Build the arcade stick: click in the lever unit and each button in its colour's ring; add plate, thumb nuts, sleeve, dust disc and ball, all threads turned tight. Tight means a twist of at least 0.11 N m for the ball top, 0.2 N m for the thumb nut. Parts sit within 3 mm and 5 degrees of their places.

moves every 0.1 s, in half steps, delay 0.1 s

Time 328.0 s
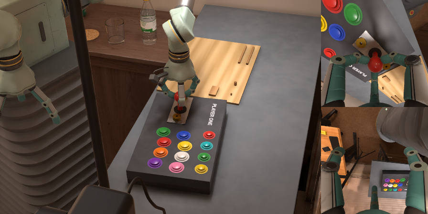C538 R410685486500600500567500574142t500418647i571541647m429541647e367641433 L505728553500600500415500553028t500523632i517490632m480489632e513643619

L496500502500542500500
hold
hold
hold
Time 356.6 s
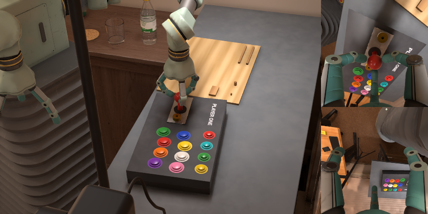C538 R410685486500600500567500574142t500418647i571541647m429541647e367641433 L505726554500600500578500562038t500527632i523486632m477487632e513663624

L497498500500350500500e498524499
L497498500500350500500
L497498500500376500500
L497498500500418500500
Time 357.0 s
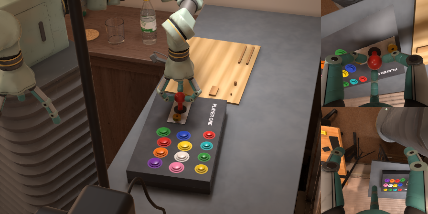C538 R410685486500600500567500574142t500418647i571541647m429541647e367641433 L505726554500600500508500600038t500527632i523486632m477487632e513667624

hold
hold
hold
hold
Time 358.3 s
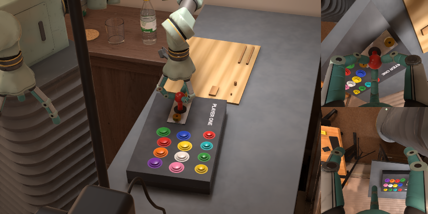C538 R410685486500600500567500574142t500418647i571541647m429541647e367641433 L505726554500600500552500586029t500524632i517489633m481489632e513666624

L499502502500612500500
L499500502500632500500t500494497i493505496
L499502502500642500500m508504496
L499502502500644500500t500494497
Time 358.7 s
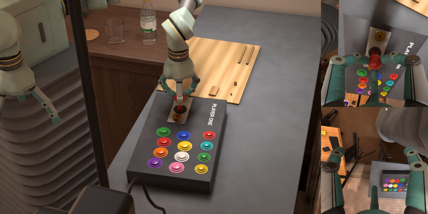C538 R409685486500600500567500574142t500418647i571541647m429541647e367641433 L505727554500600500591500541028t500524632i517489632m481489632e514662623

L499500502500646500500
L500500500500646500500
L500500500500646500500e501476488
L498500499500646500500
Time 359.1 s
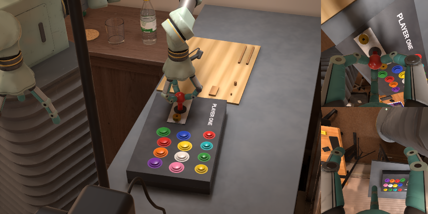C538 R410685486500600500567500574142t500418647i571541647m429541647e367641433 L505727554500600500593500464028t500524632i517489632m481489632e514659623

L498500499500646500500
L498500499499646502500
L498500499499646502500
L497500498499646502500
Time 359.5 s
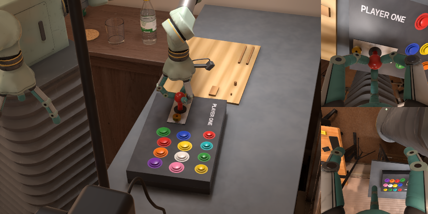C538 R410685486500600500567500574142t500418647i571541647m429541647e367641433 L505727554500600500540500408028t500524632i517489632m481489632e514655623

L497500498498646499500e500476490
L497500498498646499500
L497500498498646499500
L496500499500646500500
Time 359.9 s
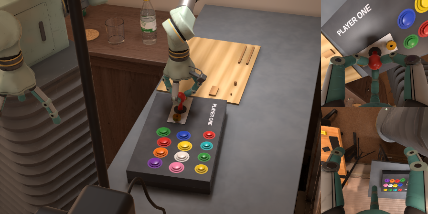C538 R410685486500600500567500574142t500418647i571541647m429541647e367641433 L505727554500600500463500407028t500523632i516485632m481492632e514652622

L497500498500648500500i496512496m510500496
L497498498500648500500i498515496m510499496
L496498495499648502500t500493497i500518496m508499497
L495498494499648502500e499474484
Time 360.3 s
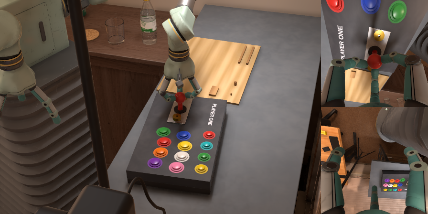C538 R410685486500600500567500574142t500418647i571541647m429541647e367641433 L505727555500600500408500461027t500524632i510481631m484491631e513649622

L493496492500648500500m504499499
L492496491500650500500
L490494490498650499500t500493496i509517499m500499500
L489494489497650500500t500494497i507513499m502503498
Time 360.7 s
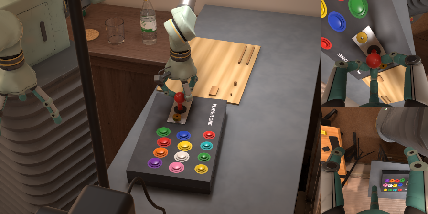C538 R410685486499600500567500574142t500418647i571541647m429541647e367641433 L506728555500600501408500538022t500524632i502482628m487491630e513645621

L487492490500642500500
L488492493500604500500
L486494495500562500500i512510502
hold
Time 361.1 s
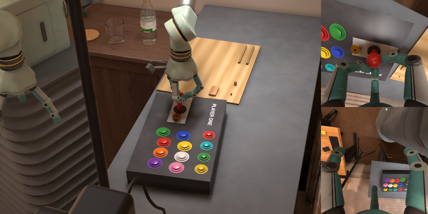C538 R410685486500600500567500574142t500418647i571541647m429541647e366641433 L506727554500600500454500589022t500524633i500484625m485493630e513642619

Lt500492496i512509505m504500498
L487498500
hold
Lt500496498i505503503m502500499
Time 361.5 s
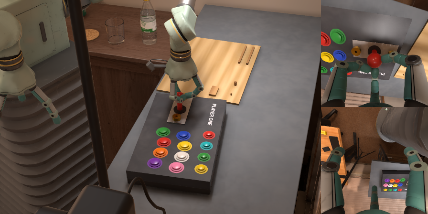C538 R410685486500600500567500574142t500418647i571541647m429541647e367641433 L506727554500600500460500592022t500524633i501484624m485493630e513642619

Lt500501500i500500499m500501500
Lt500502500i501499500m498500500
Lt500504500i503499500m497499500
Lt500504500i505499501m497499500
Li512498504m497497500
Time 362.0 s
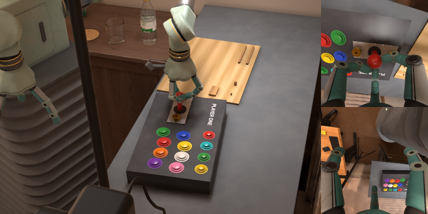C538 R410685486500600500567500574142t500418647i571541647m429541647e367641433 L506727554500600500460500592026t500526633i500482624m483492631e513642619

L496494502t500500499i518501507m496496501
L496486502t500498500i520501509m497496502
L497474500t500498500i520505508
L497462500t500498500i510505504
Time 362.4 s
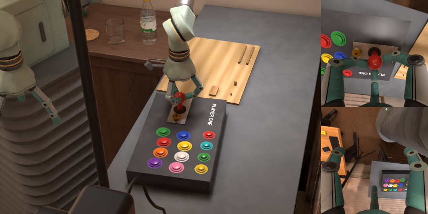C538 R410685486500600500567500574142t500418647i571541647m429541647e367641433 L505727554500600500460500592035t500528633i516482630m478488631e513642619

L497464500i501504501
L497474500i496502499
L497486500
hold
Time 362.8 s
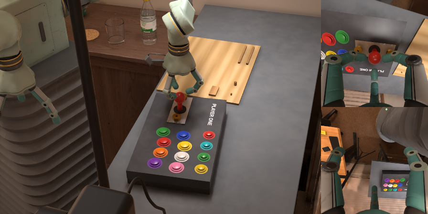C538 R410685486500600500567500574142t500418647i571541647m429541647e367641433 L505722554500600500460500592037t500526633i524487633m478487632e512639620

hold
hold
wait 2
L497498500501454498500t500496500i495503500m504502500
L497498500501408498500
